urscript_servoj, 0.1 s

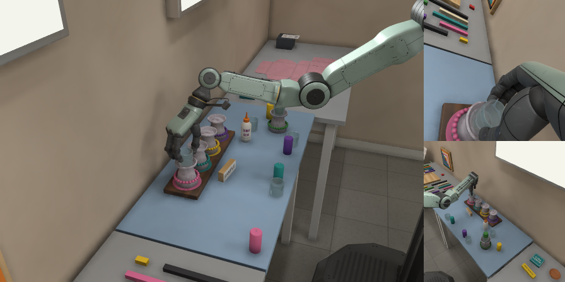R joints -23 48 55 25 -75 -44, 728 380 961, 0 0 -100, 41 91 0, 42, tips 20 23 148, 31 85 150, 8 85 150, -13 51 67. Torso joints 681. Base. Camera 151 1353 1699, 38 -77 -52, -90 -44 -1
servoj([-0.3994, 0.8367, 0.9575, 0.4386, -1.3150, -0.7619])
rq_move(161)
set_thumb([0.020, 0.023, 0.148])
set_index([0.031, 0.085, 0.150])
set_middle([0.008, 0.085, 0.150])
set_ring([-0.013, 0.051, 0.067])
set_torso([0.681])
set_base([0.000, 0.000, 0.0000])

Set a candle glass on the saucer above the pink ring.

servoj([-0.3994, 0.8371, 0.9563, 0.4388, -1.3149, -0.7618])
rq_move(154)
set_thumb([0.020, 0.021, 0.149])
set_index([0.031, 0.086, 0.149])
set_middle([0.009, 0.087, 0.150])
set_ring([-0.013, 0.051, 0.068])
set_base([0.000, 0.000, -0.0002])
